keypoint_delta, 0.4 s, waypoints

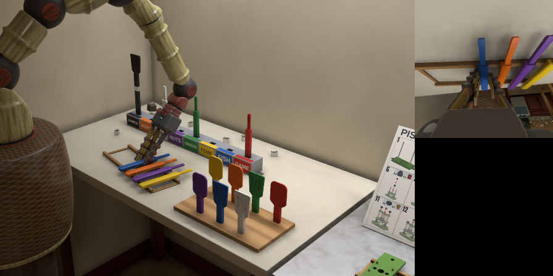R -214 857 1706, -50 79 -35, 58 1 -81, 21. Base. Camera 889, 0 42 91, 100 0 0

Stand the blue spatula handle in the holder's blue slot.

R511442498511502489485502522
